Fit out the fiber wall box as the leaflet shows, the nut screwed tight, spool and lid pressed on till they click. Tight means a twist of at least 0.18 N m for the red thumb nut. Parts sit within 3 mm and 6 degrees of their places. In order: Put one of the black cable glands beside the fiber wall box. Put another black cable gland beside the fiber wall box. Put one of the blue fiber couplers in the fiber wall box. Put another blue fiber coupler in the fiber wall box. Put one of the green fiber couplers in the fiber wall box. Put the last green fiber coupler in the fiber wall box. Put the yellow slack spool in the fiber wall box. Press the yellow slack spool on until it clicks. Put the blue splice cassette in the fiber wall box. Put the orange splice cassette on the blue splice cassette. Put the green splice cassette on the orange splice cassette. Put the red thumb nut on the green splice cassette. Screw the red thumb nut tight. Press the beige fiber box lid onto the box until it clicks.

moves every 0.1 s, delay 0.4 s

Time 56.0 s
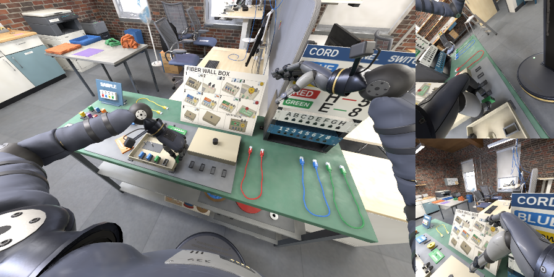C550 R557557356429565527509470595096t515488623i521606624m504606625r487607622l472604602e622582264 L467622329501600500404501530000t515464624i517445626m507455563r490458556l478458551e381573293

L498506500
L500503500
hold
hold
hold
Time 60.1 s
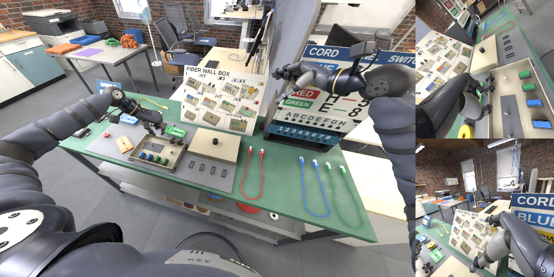C550 R557557356429565527509470595096t515488623i521606624m504606625r487607622l472604602e622582264 L441619364501600499401501485010t515471625i516435625m506457574r490460566l479461559e381570294

L490502528500490501500
L494511517501494501500
L497510508
L498505502
hold
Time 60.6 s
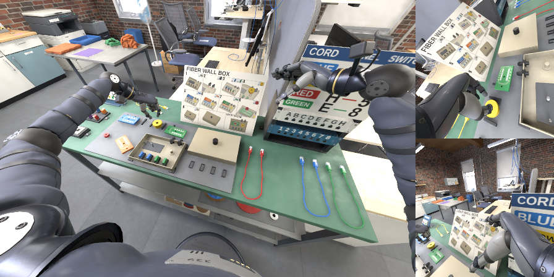C550 R557557356429565527509470595096t515488623i521606624m504606625r487607622l472604602e623582264 L432614389501600500410501457010t515471625i516435625m506457574r490460566l478461560e391570305

hold
hold
hold
Lt500501500i500498501
Lt499509501i500488502m500499511
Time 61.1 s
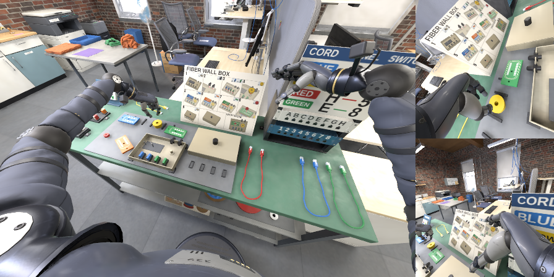C550 R557557356429565527509470595096t515488623i521606624m504606625r487607622l472604602e623582264 L430617393500600500412500453010t515471625i516435625m506457574r490460566l478461560e394571307

Lt499524502i501475502m499487534
Lt500534500i504468499m498456547
Lt501531497i507474497m499443536
Li507485497m501458514
Lm502476501
hold
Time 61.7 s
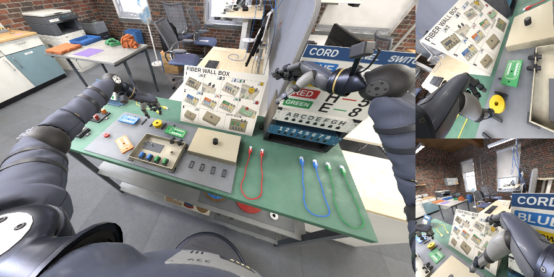C550 R557557356429565527509470595096t515488623i521606624m504606625r487607622l472604602e623582264 L430617393500600500412500453040t514488627i516415628m505451601r490460566l478461560e394571307

hold
Lt500492502i500508501m500510500
Lt500488502i500512501m500512500
Lt500485501m500511500
Lt500490500i500504498m500511500
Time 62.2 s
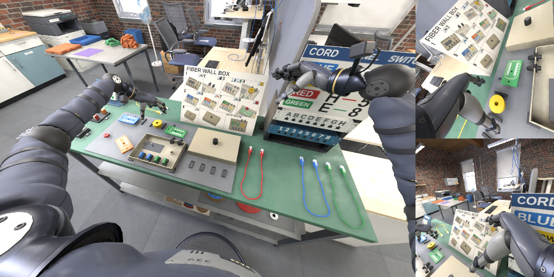C550 R557557356429565527509470595096t515488623i521606624m504606625r487607622l472604602e623582264 L430617393500600500412500453096t515512623i524396625m506394626r490460566l478461560e394571307

Lt500493500i500506499m500505500
Lt500497500i500503500m500505500
Lt500501500i500499500m500500499
Lt500497500i500500499m500503500r500500499l501500499
Lt499499500i500502500m500501500r501500500l501500500
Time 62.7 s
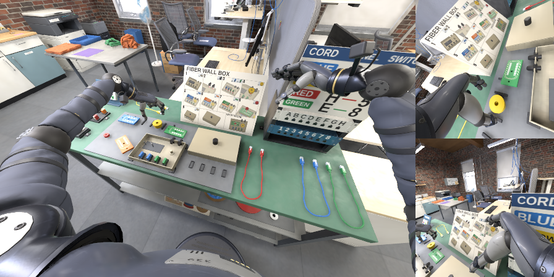C550 R557557356429565527509470595096t515488623i521606624m504606625r487607622l472604602e623582264 L430617393500600500412500453071t515496625i524409626m506411626r490460566l478461560e394571307

Li500501500m500502500r500500499
Lt500494500i500503501m500504500r500500498l500499498
Lt500501500i500501500m500501500r499500500l500499500
Lt500497500i500503500m500502500r499500500l500500499
Lt500502499i500500499m500498500r500500502l500500501
L501503500r500500501
L501508500i500499500l500500501
L500516499t500501500e500502500
L500523499
L500525500
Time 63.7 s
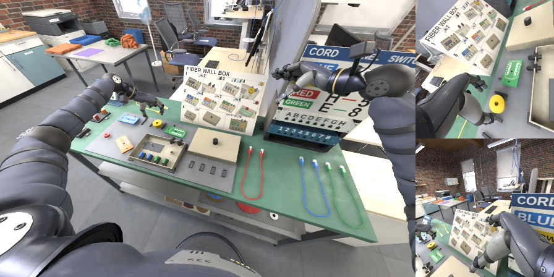C550 R557557356429565527509470595096t515488623i521606624m504606625r487607622l472604602e623582264 L430617393500600500412500453060t515490625i523415625m506416625r490460565l479461559e394571307

L501522500
L500515500
L500510500
L500505500
L500503500
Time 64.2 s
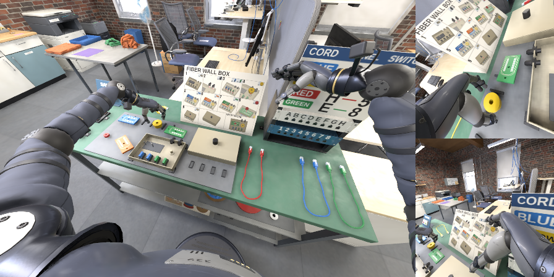C550 R557557356429565527509470595096t515488623i521606624m504606625r487607622l472604602e623582264 L430626393500600500412500453063t515492624i524414625m506414625r490460566l478461559e395574307

hold
hold
hold
Lt500494500i500505500m500505500
hold
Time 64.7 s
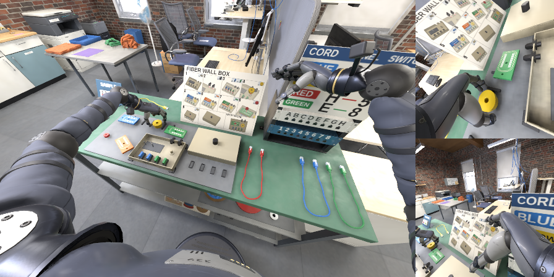C550 R557557356429565527509470595096t515488623i521606624m504606625r487607622l472604602e623582264 L430632393500600500412500453063t515492624i524414625m506414625r490460566l478461559e396576307

Lt500495500i500505500m500505500
Lt500496500i500505500m500505500
Lt500496500i500505500m500505500
Lt500496500i500505500m500505500
Lt500501500i500505500m500505500
Lt501491499i500504499m500504499r500500499l501500499
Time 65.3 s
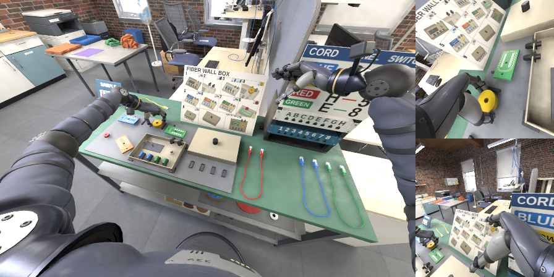C550 R557557356429565527509470595096t515488623i521606624m504606625r487607622l472604602e623582264 L430632393500600500412500453052t515487624i523419625m506420625r490460566l478461559e396576307

Lt501478496i499508498m500508497r500500497l501500497
Lt502469493i499512498m500511496
L500496499i499513498r500500497l501500497
L501490498t502471493i499516497m500514496r500500497
L504483493500499500500i498516497l500500498
L510479483500497500500r500500497l500500498
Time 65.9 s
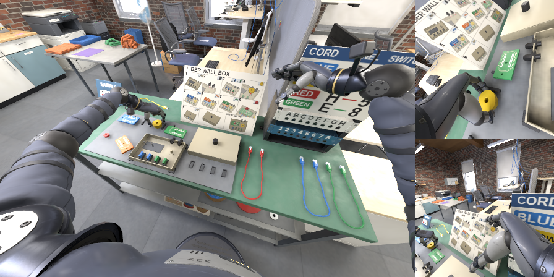C550 R557557356429565527509470595096t515488623i521606624m504606625r487607622l472604602e623582264 L430632393500600500412500453044t515483624i524424625m506425625r490460564l479461558e396576307

L516482472500495500500
L521489462500494500500r500499497l500499498
L524494457499494500500
L526496456499494500500
L526497456500493499500t503471492r500499498l500499498
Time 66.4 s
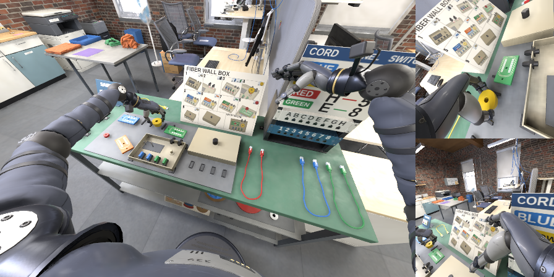C550 R557557356429565527509471595096t515488623i521606624m504606625r487607622l472604602e622582264 L433624388500600501413500450043t515483624i524424625m506425625r490460560l479461554e388573301

L526497456500493499500
L525497457499494499500
L524497460499494500500t503471493r500498499l500499500
L520499465500494500500
L516502472500495500500
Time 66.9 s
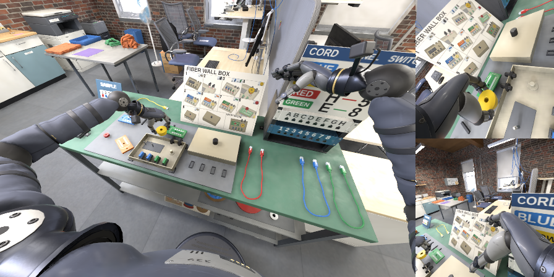C550 R557557356429565527509471595096t515488623i521606624m504606625r487607622l472604602e622582264 L445622368500600501419500441043t515483624i524424625m506425625r490459557l478459552e379569291

L511504481
L506505490499499499500
L502505496e500499500
L501503499e500497501
hold
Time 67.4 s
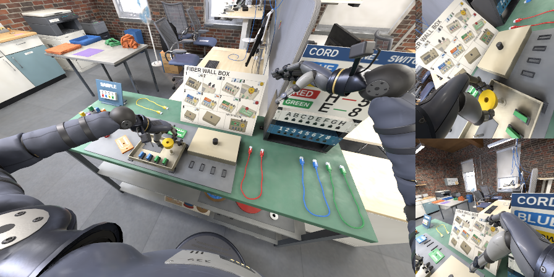C550 R557557356429565527509470595096t515488623i521606624m504606625r487607622l472604602e622582264 L456621348499600501426500432043t515483624i524424625m506425625r490457556l478458551e374566284

L500500500
hold
hold
L499503501499500500500
L499506501498500500500
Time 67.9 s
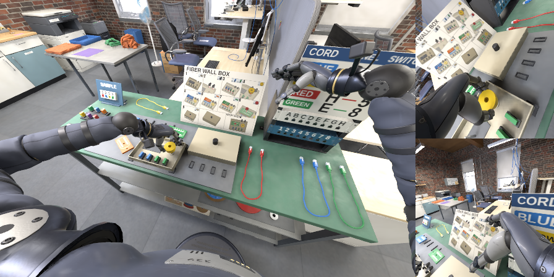C550 R557557356429565527509470595096t515488623i521606624m504606625r487607622l472604602e623582264 L458623345500600500427500432043t515483624i524424625m506425625r490457556l478458551e374566284

L500508500
L500509500
L500510500
L500511500
L500508499
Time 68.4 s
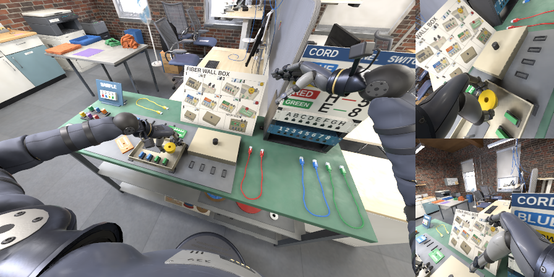C550 R557557356429565527509470595096t515488623i521606624m504606625r487607622l472604602e623582264 L458625346500600498427499432043t515483624i524424625m506425625r490457556l478458551e375566284

L500504499
hold
hold
Lt501485498i499508499m500507499
Lt500501500i500501500m500501500
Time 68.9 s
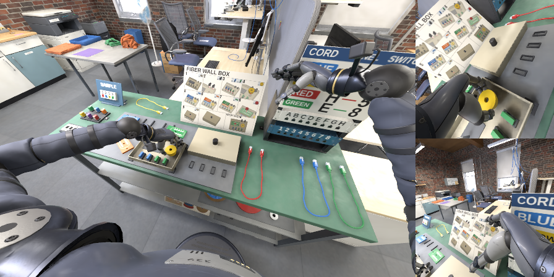C550 R557557356429565527509470595096t515488623i521606624m504606625r487607622l472604602e623582264 L458630346500600498427499432043t515483624i524424625m506425625r490457556l478458551e375568285

Lt500501500i500498500m500499500
Lt500502500i500497500m500497500
Lt500503500i500496500m500496500
Lt500505500i500496500m500495500r500501502l500501501
Lt500503500i500498500m500497500r500503503l501502505
Lt500501500r500502506l500501503
L500497500t500499500r500501504l501501505
L500493500l501501504
L500490500501500500500t500499500r500500502
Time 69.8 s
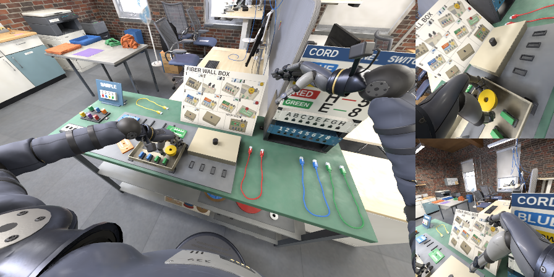C550 R557557356429565527509470595096t515488623i521606624m504606625r487607622l472604602e623582264 L458630346500600498427499432053t515488624i524419625m506420625r490457556l478458551e375568285

L501490499t500499500r500500502l500500502
L501493499501500501500r500500502
Lr500500502l500500501
Lr500500502
Lr500500502
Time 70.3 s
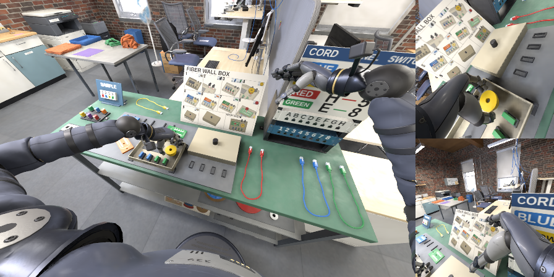C550 R557557356429565527509470595096t515488623i521606624m504606625r487607622l472604602e623582264 L458627346500600499427500432055t515489624i524419625m506419625r490460562l479461558e375567284

hold
Lt500492500i500508500m500508500
Lt500488500i500512500m500512500
Lt500488500i500511500m500512500
Lt500497500i500502500m500501500
Lt501492498i499504499m500503499r500500498l500500498
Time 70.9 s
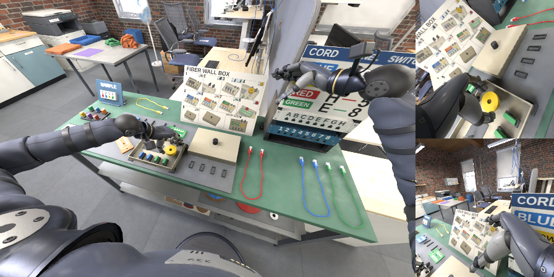C550 R557557356429565527509470595096t515488623i521606624m504606625r487607622l472604602e623582264 L458626345500600500427500432054t515488624i524419625m506419625r490460566l479460559e375567284

Lt500500499i500501500m500501500r499500500l500501500
Lt500495499i500504499m500505499r500500499l501500500
Lt499501501i500501500m500501500r500500501l500500501
Lt500496500i500502500m500501500
Lt500502501i500499501m500499501
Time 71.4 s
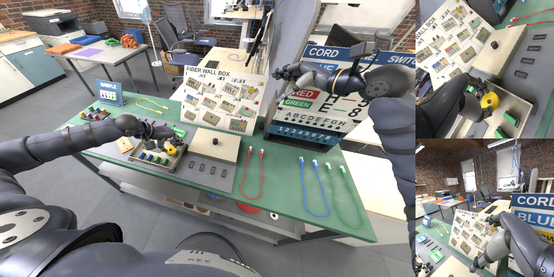C550 R557557356429565527509470595096t515488623i521606624m504606625r487607622l472604602e623582264 L458626345500600500427500432027t516474624i523431625m506431625r490460565l478461558e375567284

L500501499
L500504499i500499500
L500507500t500501500
L500508500
L499511500
L499514500t500499500
L499516500
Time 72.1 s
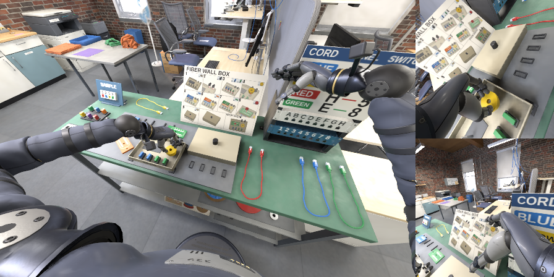C550 R557557356429565527509470595096t515488623i521606624m504606625r487607622l472604602e622582264 L458626345500600500427500432027t515474624i524433625m506432625r490460566l478461559e375567284

hold
L498516500i500498501m501498501
Lt500498501
Lt500497500i501497501
hold
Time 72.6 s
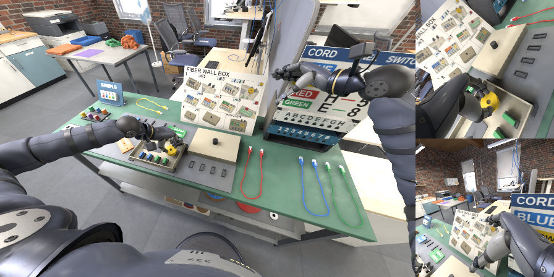C549 R557557356429565527509470595096t515488623i521606624m504606625r487607622l472604602e622582265 L458627347500600501427501432027t515476624i523434625m506433625r490460566l478461559e375568286

Lm500498501
L498513499t500506500i501487500m500488500
L498507500t500517500i501476500m500477500
L499502500t500521500i500473499m500475499
L499498500t500523500i499487499m500484499
L500493500t500506500i499502500m499500500
L500494499t500498500i500507501m500506501
L500500499m500507501
